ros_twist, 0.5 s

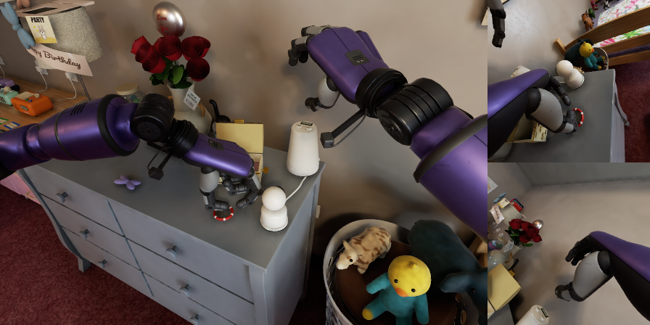R 948 41 321, 57 56 -61, 36 50 79, 90, tips 26 24 218, 37 140 220, 7 140 219, -22 141 213, -48 144 191. L 719 151 17, 0 0 -100, -64 77 0, 4, tips 29 -60 196, 32 -104 198, 10 -76 130, -17 -70 116, -37 -68 104. Camera 232 -207 644, 67 42 -61, 49 -87 -6

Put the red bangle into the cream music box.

right_twist: {linear: {x: 0.000, y: 0.000, z: 0.001}, angular: {x: 0.00, y: 0.00, z: 0.00}}
right_gripper: {position: 0.090}
right_thumb: {thumb_x: 0.000, thumb_y: 0.000, thumb_z: 0.000}
right_index: {index_x: 0.000, index_y: 0.000, index_z: 0.000}
right_middle: {middle_x: 0.000, middle_y: 0.000, middle_z: 0.000}
right_ring: {ring_x: 0.000, ring_y: 0.000, ring_z: 0.000}
right_little: {little_x: 0.000, little_y: 0.000, little_z: 0.000}
left_twist: {linear: {x: 0.000, y: 0.000, z: -0.029}, angular: {x: 0.00, y: 0.00, z: 0.00}}
left_gripper: {position: 0.004}
left_thumb: {thumb_x: 0.000, thumb_y: 0.000, thumb_z: 0.000}
left_index: {index_x: 0.000, index_y: 0.000, index_z: 0.000}
left_middle: {middle_x: 0.000, middle_y: 0.000, middle_z: 0.000}
left_ring: {ring_x: 0.000, ring_y: 0.000, ring_z: 0.000}
left_little: {little_x: 0.000, little_y: 0.000, little_z: 0.000}
